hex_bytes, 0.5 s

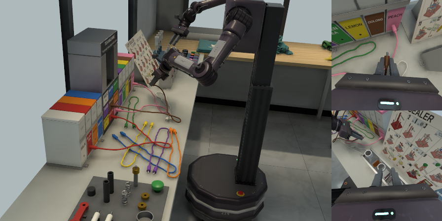R 74 606 2255, -50 74 -44, -67 0 75, 24. L -38 757 1913, -48 82 30, 53 0 85, 14. Base. Camera 1620, 2 44 90, 100 -5 0

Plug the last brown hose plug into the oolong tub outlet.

800800800800800800C8B9A0740ADBA6B80A483FFF800800800
